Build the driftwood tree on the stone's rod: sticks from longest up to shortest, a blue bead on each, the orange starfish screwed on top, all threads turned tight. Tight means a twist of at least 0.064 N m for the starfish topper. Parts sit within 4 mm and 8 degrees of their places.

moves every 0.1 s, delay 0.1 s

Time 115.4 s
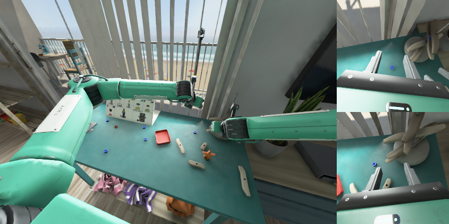C538 R567614357514570570598500481053e629530268 L541595386547569555576500435052e424550341 E517536

hold
hold
hold
hold
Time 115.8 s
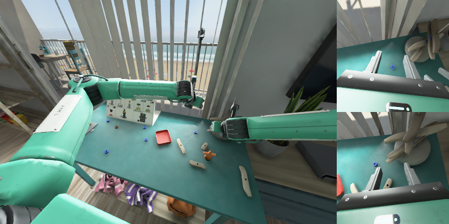C538 R567614358513570571598500481053e626530269 L540595386546569555576500435052e421550342 E517536

hold
hold
hold
R500500498 L494502497500502500500
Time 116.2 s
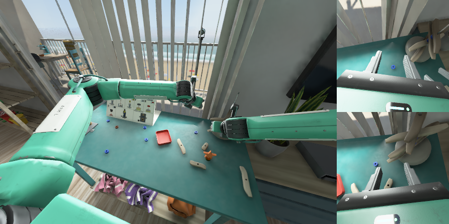C538 R567614358513570571598500481053e627530269 L540595386547569555576500435052e421550341 E517536

L487504495500505500500
L476508493500509500500
L467511490500513500500
L459514489500516500500
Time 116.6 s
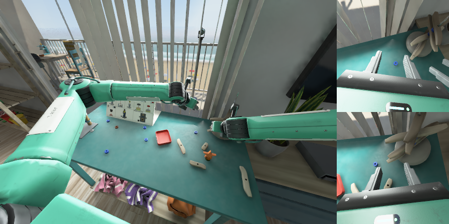C538 R567614357513570571598500482053e627530269 L533597384552569550569500428052e413552340 E517536

L456515487500518500500e460514486
L455516486499518500500e463512484
L455516486499519500500e464512482
L454516486500519500500
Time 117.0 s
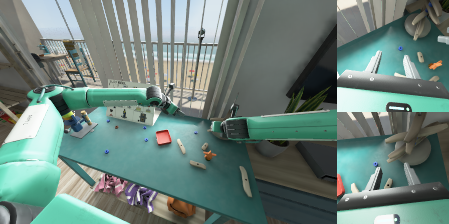C538 R567614357513570571598500482053e627530269 L512604379565569533545500411052e386557329 E517536

L455515486500518500500
L454516486499519500500
L454516486499519500500
L454515486500519500500
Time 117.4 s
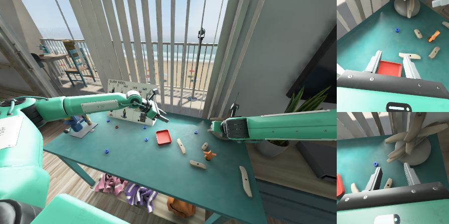C538 R567614358513570571598500482053e627530269 L492611374571569514519500402052e370564317 E517536

L453515486500519501500
L453515486500519501500
L453515486499519500500
L453515486499519500500
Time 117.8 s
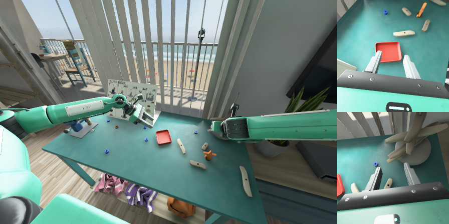C538 R567614358513570571598500482053e627530269 L471617368572569494492501400052e360569306 E517536

L453515486500519500500
L452516486500520501500e504505505
L452516486500519501500e506504508
L452515487500519501500e508505511
